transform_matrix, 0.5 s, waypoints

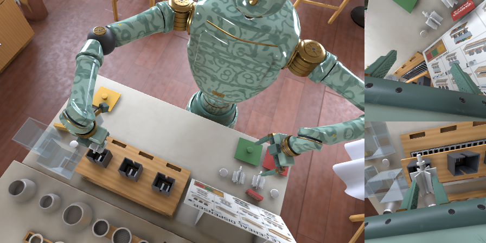R 597 -325 298, -2 1 -100, -6 100 1, 28. L 393 244 255, 19 -37 -91, 89 45 0, 110. Base. Camera 792 16 1153, -42 -10 -90, -38 92 7
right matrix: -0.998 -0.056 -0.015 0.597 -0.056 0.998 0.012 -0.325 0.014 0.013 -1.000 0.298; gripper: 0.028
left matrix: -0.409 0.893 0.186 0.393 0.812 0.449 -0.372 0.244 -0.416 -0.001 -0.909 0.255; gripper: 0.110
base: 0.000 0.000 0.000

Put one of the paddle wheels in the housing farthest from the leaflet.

right matrix: -1.000 -0.017 -0.004 0.611 -0.017 1.000 0.005 -0.344 0.004 0.005 -1.000 0.254; gripper: 0.000
left matrix: -0.409 0.894 0.185 0.393 0.812 0.449 -0.373 0.244 -0.416 -0.002 -0.909 0.255
